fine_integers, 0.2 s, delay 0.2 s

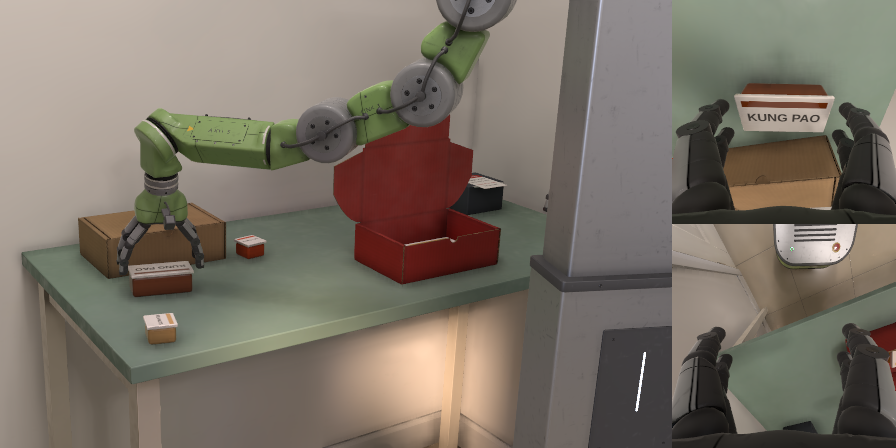R 383 -179 141, 0 0 -100, 0 100 0, 126, tips 18 -74 147, 18 74 147, -18 74 147, -18 -74 147. L 378 671 62, 21 3 -98, -14 99 0, 124, tips 18 70 147, 18 -70 147, -18 -70 147, -18 70 147. Base. Camera -1239 690 634, 93 -20 -30, -20 -98 3
38283,-17943,14128,-24,31384,32,12610,1800,-7405,14690,1842,7370,14699,-1842,7413,14674,-1842,-7404,14674,37850,67126,6219,-2017,29267,189,12393,1822,6998,14711,1842,-6995,14730,-1842,-7008,14690,-1842,6987,14727,0,0,0

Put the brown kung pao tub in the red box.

38302,-17931,14125,-25,31373,40,12610,1794,-7407,14689,1842,7358,14685,-1842,7363,14681,-1842,-7396,14681,37897,67180,3696,-2020,29270,212,11398,1823,6484,14669,1842,-6410,14698,-1842,-6274,14660,-1842,6403,14694,12,5,1
